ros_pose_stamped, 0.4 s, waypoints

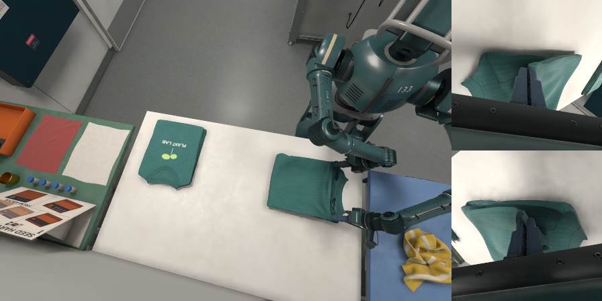R 302 38 876, 12 -52 -85, -18 83 -53, 3. L 538 94 879, 13 -58 -80, 16 -79 60, 2. Base. Camera 770 -251 1886, -29 -20 -93, -43 90 -6
right_pose: {position: {x: 0.3024, y: 0.0384, z: 0.8757}, orientation: {x: -0.101, y: 0.956, z: -0.275, w: 0.032}}
right_gripper: {position: 0.0034}
left_pose: {position: {x: 0.5382, y: 0.0943, z: 0.8793}, orientation: {x: 0.944, y: 0.099, z: 0.038, w: 0.312}}
left_gripper: {position: 0.0022}
base: {forward: 0.0000, left: 0.0000, turn_left: 0.000}

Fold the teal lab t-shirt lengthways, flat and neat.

right_pose: {position: {x: 0.2987, y: 0.0493, z: 0.8550}, orientation: {x: -0.099, y: 0.949, z: -0.297, w: 0.036}}
right_gripper: {position: 0.0002}
left_pose: {position: {x: 0.5371, y: 0.1055, z: 0.8567}, orientation: {x: 0.934, y: 0.099, z: 0.040, w: 0.340}}
left_gripper: {position: 0.0007}
base: {forward: -0.0001, left: 0.0000, turn_left: 0.000}
